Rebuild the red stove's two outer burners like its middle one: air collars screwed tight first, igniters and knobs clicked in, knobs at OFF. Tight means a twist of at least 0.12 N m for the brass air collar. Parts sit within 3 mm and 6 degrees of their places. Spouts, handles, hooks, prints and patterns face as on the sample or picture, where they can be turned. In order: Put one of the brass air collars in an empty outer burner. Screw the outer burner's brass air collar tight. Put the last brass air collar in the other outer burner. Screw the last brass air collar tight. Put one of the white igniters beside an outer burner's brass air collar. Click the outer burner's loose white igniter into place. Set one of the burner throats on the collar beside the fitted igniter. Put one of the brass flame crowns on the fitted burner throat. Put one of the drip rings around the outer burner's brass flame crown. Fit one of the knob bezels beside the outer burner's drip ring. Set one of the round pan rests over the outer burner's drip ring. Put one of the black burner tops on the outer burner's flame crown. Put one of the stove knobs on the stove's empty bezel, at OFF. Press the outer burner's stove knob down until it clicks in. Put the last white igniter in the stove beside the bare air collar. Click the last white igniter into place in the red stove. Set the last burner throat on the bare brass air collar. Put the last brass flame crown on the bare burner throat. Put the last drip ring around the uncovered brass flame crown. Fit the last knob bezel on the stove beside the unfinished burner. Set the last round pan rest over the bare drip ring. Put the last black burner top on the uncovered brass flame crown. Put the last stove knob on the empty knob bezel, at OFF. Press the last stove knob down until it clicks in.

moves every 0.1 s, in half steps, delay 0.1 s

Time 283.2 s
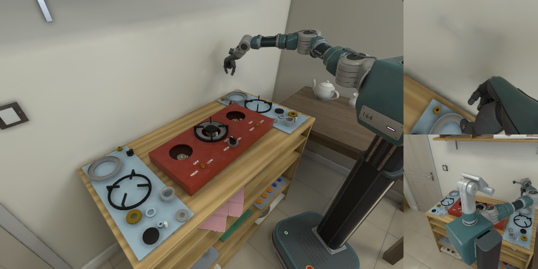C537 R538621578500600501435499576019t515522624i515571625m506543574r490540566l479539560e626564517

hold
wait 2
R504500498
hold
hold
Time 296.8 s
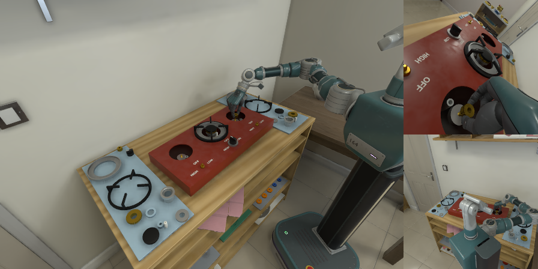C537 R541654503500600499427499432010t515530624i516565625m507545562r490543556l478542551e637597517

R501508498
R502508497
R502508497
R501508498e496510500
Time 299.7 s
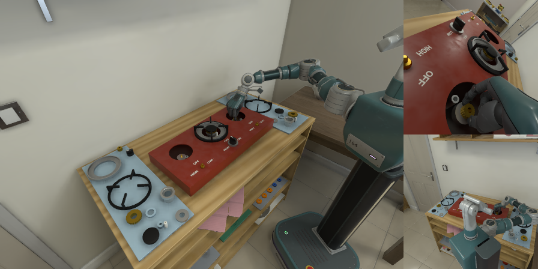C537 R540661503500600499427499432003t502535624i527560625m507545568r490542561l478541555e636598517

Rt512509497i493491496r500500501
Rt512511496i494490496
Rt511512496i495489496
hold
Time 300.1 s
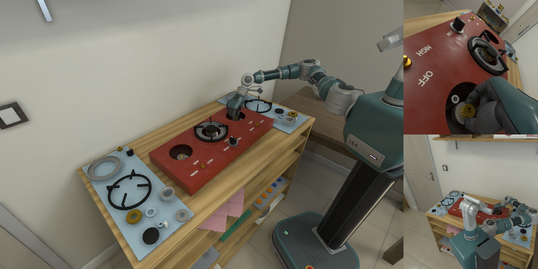C537 R540661503500600499427499432009t510530624i520564625m507545568r490542562l479541556e636598517

Rt504500500i497500500
Rt502498500i499503500
Rt501496500i499505500m500500501
Rt498497499i501503499
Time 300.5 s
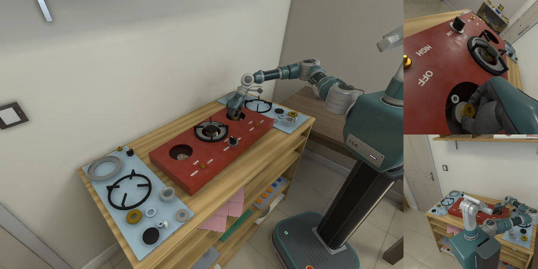C537 R540661503500600499427499432012t515528624i515566626m507545568r490542562l479541556e636598517

Rt492499500i507501500
Rt486503500i513496500
Rt485507500i515493500
Rt490509500i509492500
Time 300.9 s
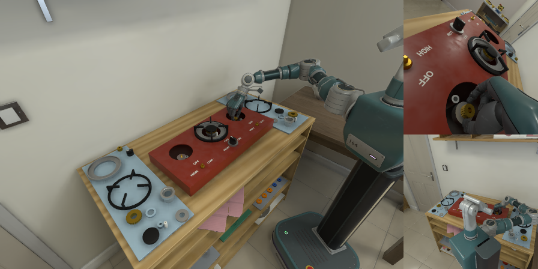C537 R541661503500600499427499432015t508526624i522568625m507545569r490542562l479541556e636598517

Rt499510499i501491499
Rt507512499i495489498
Rt510512498i493488496
Rt511507499i494491497
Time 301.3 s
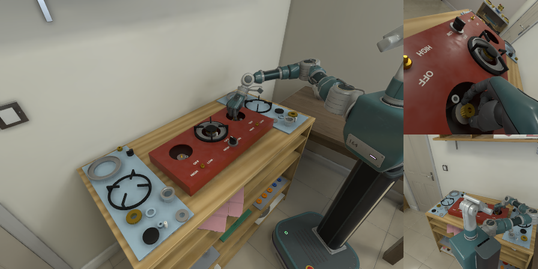C537 R541661503500600499427499432001t500536624i529559625m507545569r490542562l479541556e636598517

Ri495492497
Rt512507499i495492497
Rt512508498i494492497
Rt512509497i493491496
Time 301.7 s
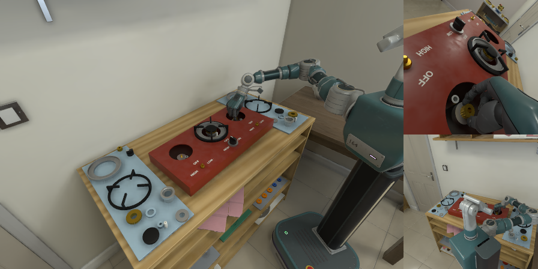C537 R540661503500600499427499432003t503534624i527560625m507545569r490542562l479541556e636598517

Rt512510496i493491496
Rt511512496
Rt510513496i496488496
Ri498488496
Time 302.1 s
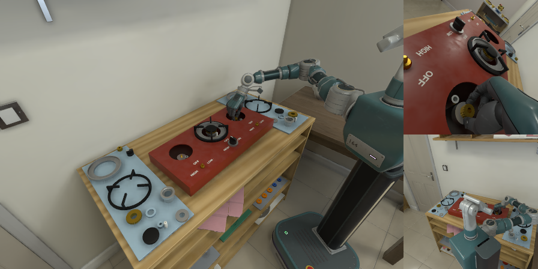C537 R540661503500600499427499432009t511530624i519564625m507545569r490542562l479541556e636598517

Rt503499499i498501500
Rt501496499i499504500
Ri500505500
Rt495498500i505503500
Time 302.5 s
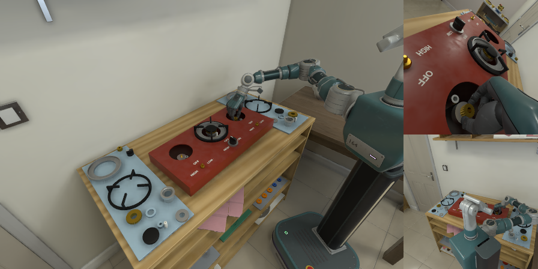C537 R540661503500600499427499432013t515528624i515567625m507545569r490542562l479541556e636598517

Rt488501500i511499500
R501500498t484506500i515494500
Rt486508500i512492500
Rt495509500i504491499
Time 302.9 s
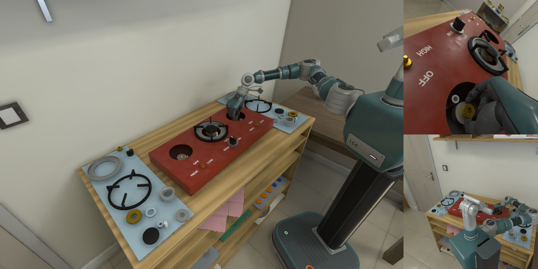C537 R541661503500600499427499432013t505528624i526567626m507545569r490542562l479541556e636598517

Rt505511499i497489498
Rt510513499i493487497
Rt511508499i494491497
Rt511507499i495492497
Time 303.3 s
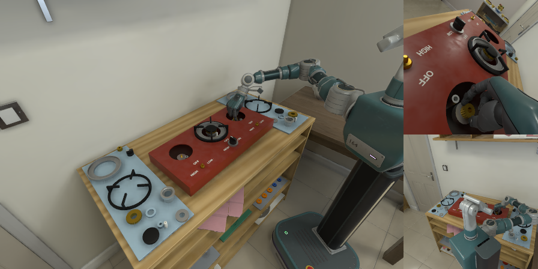C537 R541661503500600499427499432000t500537624i529558625m507545569r490542562l479541556e636598517

Rt512507499i495493497
Rt511508498i494492496
Rt512508497i494492496
Rt512509497i493491496
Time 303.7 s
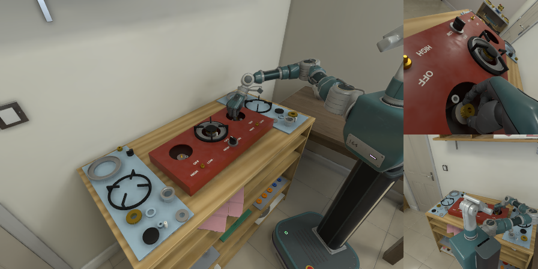C537 R540661503500600499427499432004t504534624i526561626m507545569r490542562l479541556e636598517

Rt512511496i494490496
Rt511512496i495489496
hold
Rt503500499i497501500
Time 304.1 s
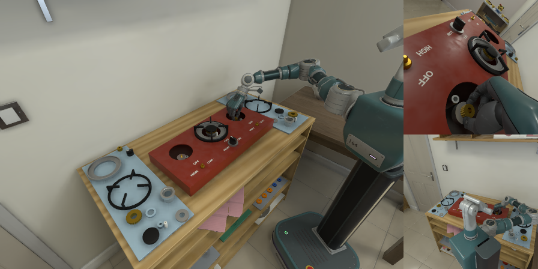C537 R540661503500600499427499432010t512530624i518564625m507545569r490542562l479541556e636598517

Rt502497499i498503500
Rt502496500i499505500
Rt498497500i502503500
Rt491500500i509500500
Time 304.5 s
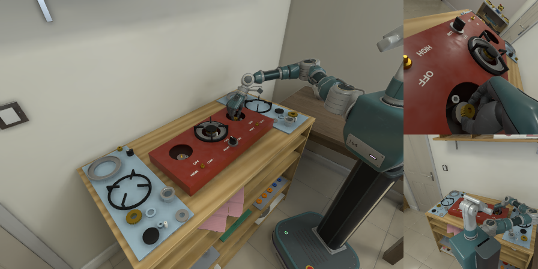C537 R541661503500600499427499432014t515527624i515568625m507545569r490542562l479541556e636598517

Rt485504500i514496500
Rt485508500i514492500
Rt492509500i508492500
Rt501511499i500490498
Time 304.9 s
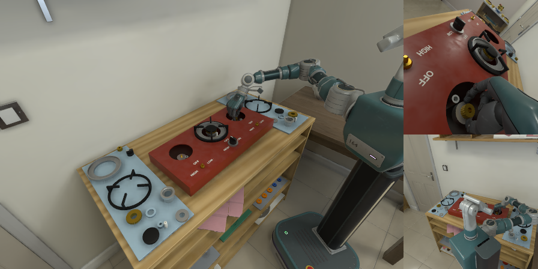C537 R541661503500600499427499432011t502529624i529565626m507545569r490542562l479541556e636598517

Rt509512499i494488497
Rt510512498i493488496
Rt511507500i495492498
Rt511506499i494493497
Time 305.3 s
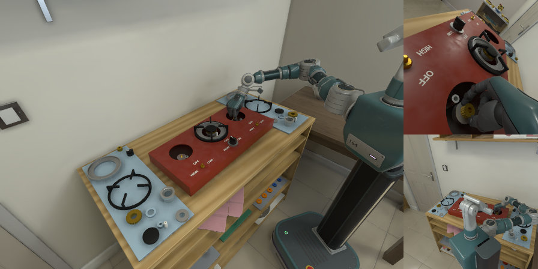C537 R541661503500600499427499432000t501537624i529558625m507545569r490542562l479541556e636598517

Rt512507499
Rt512508497i493492496
Rt512509497i494491496
Rt512510496i493491496
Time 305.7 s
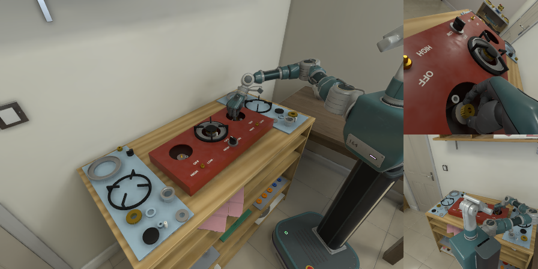C537 R540661503500600499427499432005t505533625i525561625m507545569r490542562l479541556e636598517

Rt511512496i494489496
Rt510513495
Rt508514496i499488497
Rt502499499i499502500
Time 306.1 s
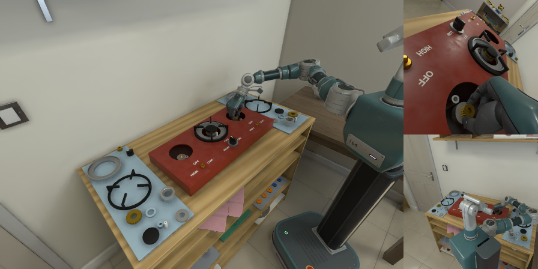C537 R540661503500600499427499432010t514530624i516564625m507545569r490542562l479541556e636598517

Rt501496500i499505500
Rt499496500i500504500
Rt494498500i506502500
R501500498t487502500i512498500
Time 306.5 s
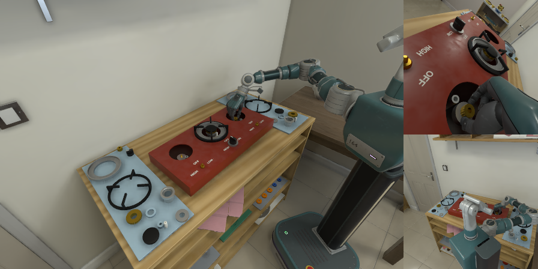C537 R541661503500600499427499432015t516527624i515569625m507545569r490542562l479541556e636598517

Rt484507500i515493500
Rt488509499i510492499
Rt497510500i503491499
Rt506511499i496489498
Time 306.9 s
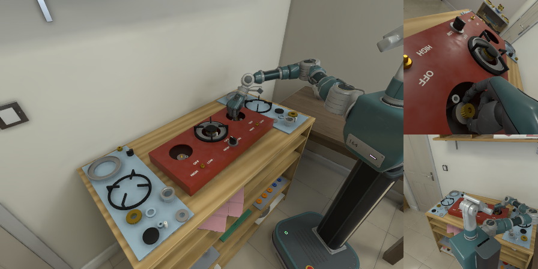C537 R541661503500600499427499432008t499531624i530563625m507545569r490542562l479541556e636598517

Rt510512499i493488497
Rt511507499i494492497
Rt511506499
Rt512507499i495492497
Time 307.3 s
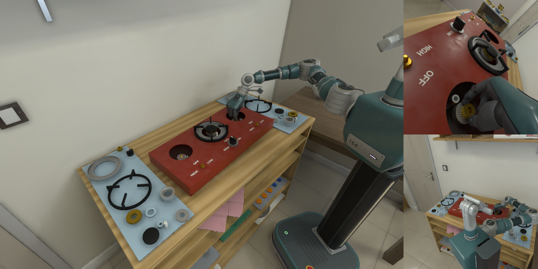C537 R541661503500600499427499432001t501536624i528559625m507545569r490542562l479541556e636598517

Rt511508498i494492497
Rt512509497i494492496
Rt512510496i493491496
Rt512511496i494490496
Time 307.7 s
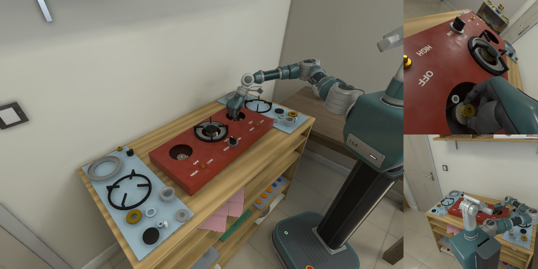C537 R540661503500600499427499432006t506532625i524562626m507545569r490542562l479541556e636598517

Rt511512496i495489496
hold
Rt503500499i498501500
Rt501497499i499504500
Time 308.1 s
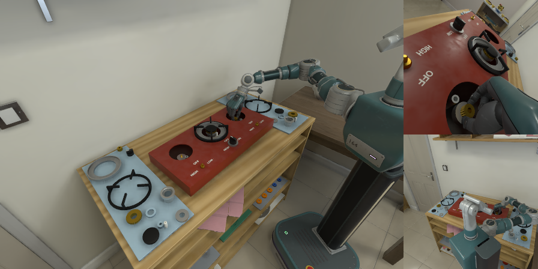C537 R540661503500600499427499432010t515530624i515565625m507545569r490542562l479541556e636598517

Rt500496500i499504500
Rt497498500i504503500
Rt490501500i510499500
Rt485505500i515495500
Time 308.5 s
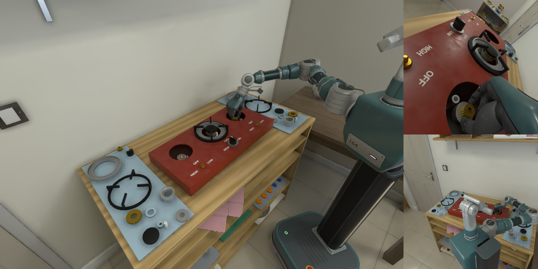C537 R541661503500600499427499432016t515526624i515569625m507545569r490542562l479541556e636598517

Rt485508500i513492500
Rt493509500i506492500
Rt503511499i498490498
Rt510512499i494488497
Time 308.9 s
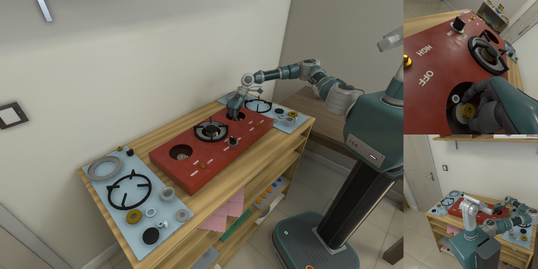C537 R541661503500600499427499432006t498533624i531562626m507545569r490542562l479541556e636598517

Rt512508499i494491497
hold
Rt511506499i495492497
Rt511507498i494492496
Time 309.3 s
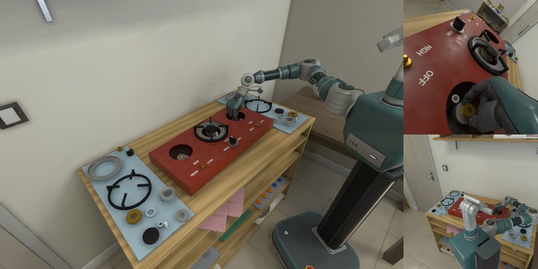C537 R540661503500600499427499432001t502536624i528559625m507545569r490542562l479541556e636598517

Rt512508497i494492496
Rt512509497i493492496
Rt512511496i493490496
Rt511512496
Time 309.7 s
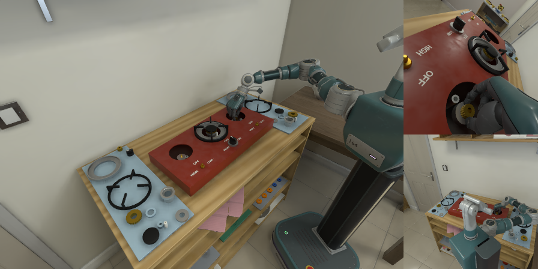C537 R540661503500600499427499432007t507532624i523562625m507545569r490542562l479541556e636598517

Rt510513496i497488497
Rt504500500i497501500
Rt503498500i498503500
Rt502496499i499504499
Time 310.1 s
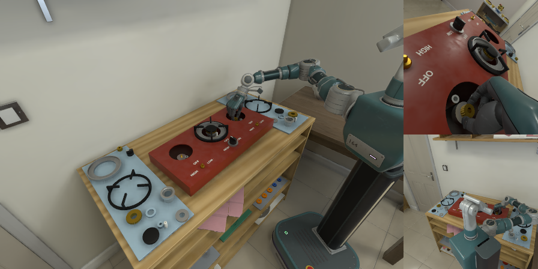C537 R540661503500600499427499432011t514529624i516565626m507545569r490542562l479541556e636598517

Rt499497499i501503499
Rt492499500i507501500
Rt486504500i513497500
Rt485508500i515493500
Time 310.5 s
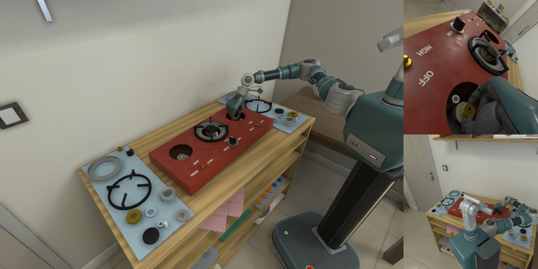C537 R541661503500600499427499432016t513526624i517569625m507545569r490542562l479541556e636598517

Rt490509500i509492500
Rt499510500i501491499
Rt507511499i494488498
Rt511512498i493487496
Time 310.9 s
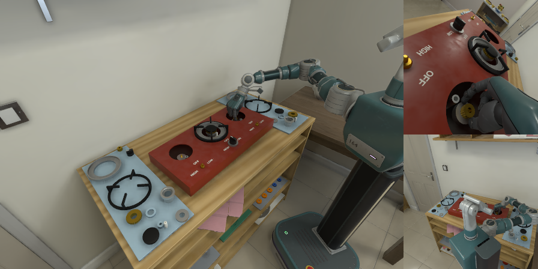C537 R541661503500600499427499432003t499535624i531561625m507545569r490542562l479541556e636598517

Rt511507499i495492497
Rt511506499i495492497
Rt512507499i495492497
Rt512508498i494492497
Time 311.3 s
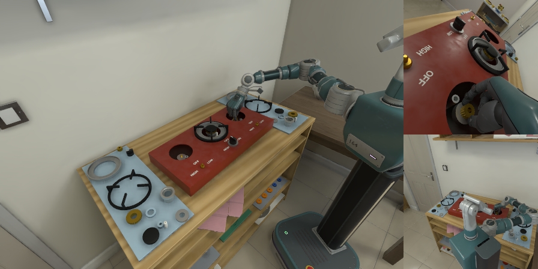C537 R540661503500600499427499432002t502535624i528559625m507545569r490542562l479541556e636598517

Rt512509497i493492496
Rt512510496i493491496
Rt512511496i494490496
hold
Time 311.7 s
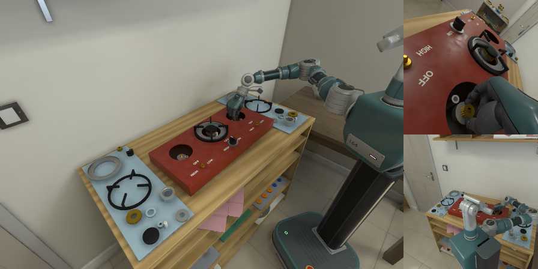C537 R540661503500600499427499432008t508531624i521563625m507545569r490542562l479541556e636598517

Rt509514496
Rt503499499i498502500
Rt502496499i498504500
Ri499504500
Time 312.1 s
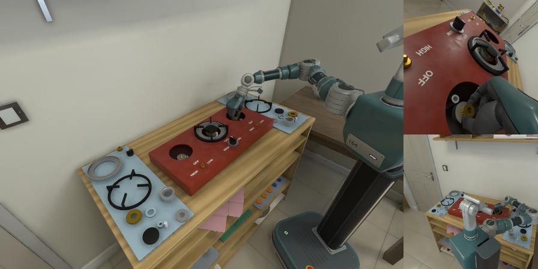C537 R540661503500600499427499432011t515529624i516565625m507545569r490542562l479541556e636598517

Rt495498500i504502500
R501500498t488502500i511499500
Rt484506500i515494500
Rt487508500i513493500
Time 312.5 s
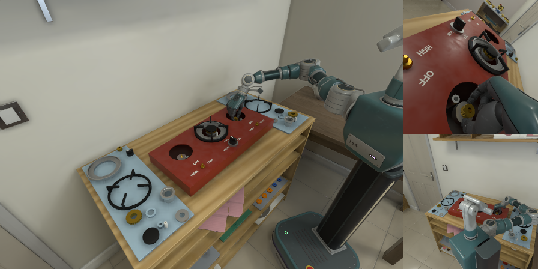C537 R541661503500600499427499432016t510526624i520569625m507545569r490542562l479541556e636598517

Rt496509500i505491499
Rt505511500i497489498
Rt510513499i493487497
Rt511508500i494491498
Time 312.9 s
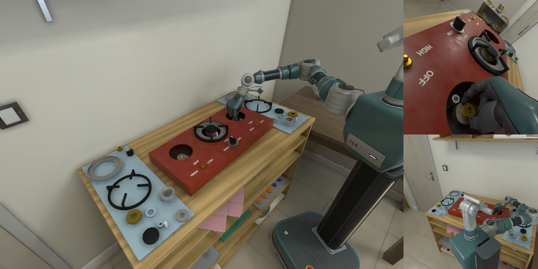C537 R541661503500600499427499432001t500536624i530558625m507545569r490542562l479541556e636598517

Rt511507499i495492497
Ri494493497
Rt511508498i494492496
Rt512508497i493492496
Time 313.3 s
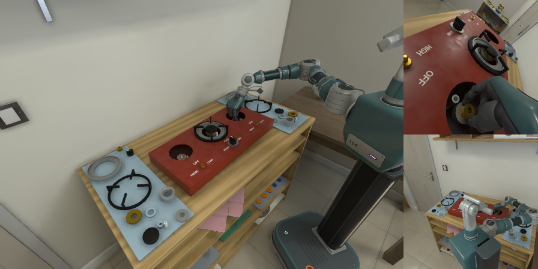C537 R540661503500600499427499432002t503535625i528559625m507545569r490542562l479541556e636598517

Rt512510496i493491496
Rt512511496i494490496
Rt511512496i495489496
hold
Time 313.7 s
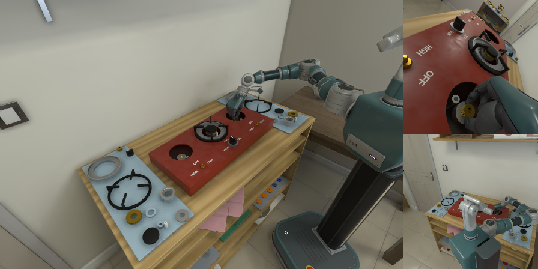C537 R540661503500600499427499432009t510530624i520564626m507545569r490542562l479541556e636598517

Rt504500500i497501500
Rt502497499i499503500
Rt501496499i499505500
Rt497497499i502503499
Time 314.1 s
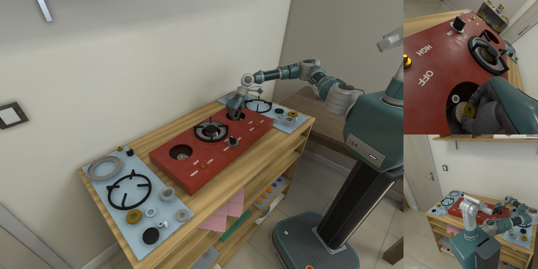C537 R540661503500600499427499432013t515528624i515567626m507545569r490542562l479541556e636598517

Rt491500500i509500500
Rt485505500i514496500
Rt485508500i514492500
Rt492509500i508492500
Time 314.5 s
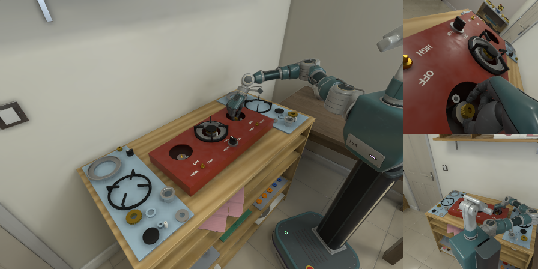C537 R541661503500600499427499432015t507527624i523568625m507545569r490542562l479541556e636598517

Rt501510500i500490499
Rt509512499i494488497
Rt510512498i493488496
Rt511507499i495492497
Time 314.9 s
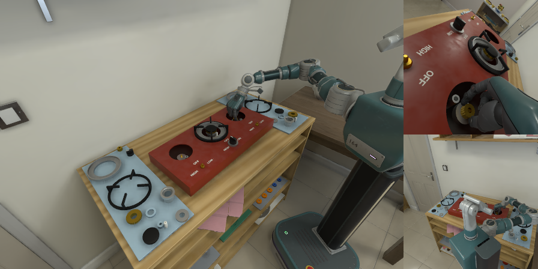C537 R541661503500600499427499432000t500536624i530558625m507545569r490542562l479541556e636598517

Ri495492497
Rt512506499i494493497
Rt512507498i493492496
Rt513509497i493492496
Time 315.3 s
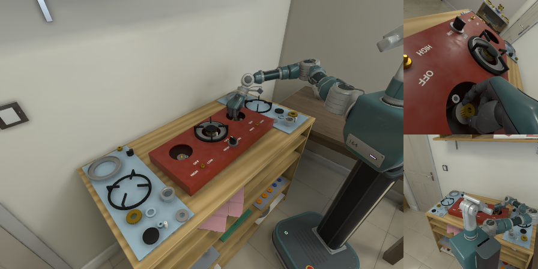C537 R540661503500600499427499432003t503534624i527560625m507545569r490542562l479541556e636598517

Rt512510496i493491496
Rt511512496i494489496
Rt510513496i496488496
hold
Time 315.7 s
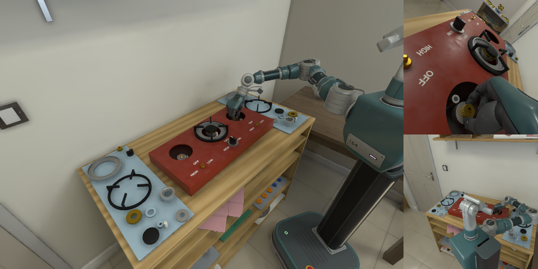C537 R540661503500600499427499432010t511530624i518564625m507545569r490542562l479541556e636598517

Rt503499499i499502500
Rt501496499i499505500
Rt499496499i500504500
Rt494498500i506502500
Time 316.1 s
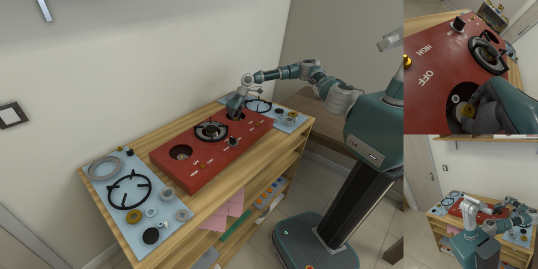C537 R540661503500600499427499432013t515528624i515567625m507545569r490542562l479541556e636598517

Rt487503500i512498500
Rt484507500i515493500
Rt488509500i511492500
Rt497509500i503491499
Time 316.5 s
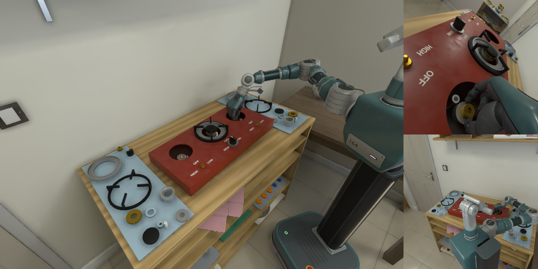C537 R541661503500600499427499432012t503528624i526567625m507545569r490542562l479541556e636598517

Rt506511499i496489497
Rt511512498i493487496
Rt511507500i494492498
Rt511507500
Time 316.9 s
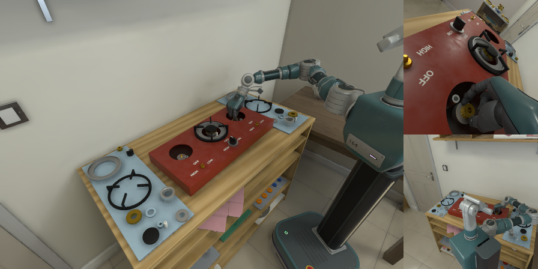C537 R541661503500600499427499432000t501537624i529558625m507545569r490542562l479541556e636598517

Rt511507499i494492497
Rt511508497i494492496
Rt512509497i494492496
Rt513510496i494491496
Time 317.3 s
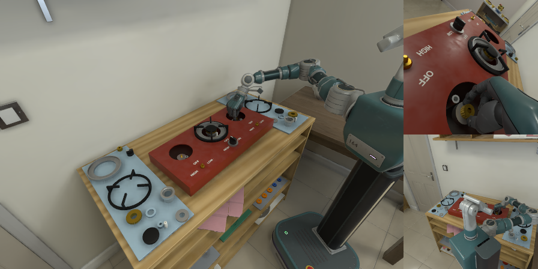C537 R541661503500600499427499432005t504533624i525561626m507545569r490542562l479541556e636598517

Rt512511496i494490496
Rt511512496
hold
Rt503500500i498501500
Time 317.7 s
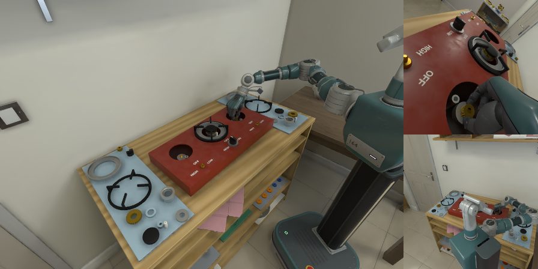C537 R540661503500600499427499432010t512530624i517565625m507545569r490542562l479541556e636598517

Rt502497500i498504500
Rt501496500i499504500
Rt496497499i503503499
Rt489501500i510499500
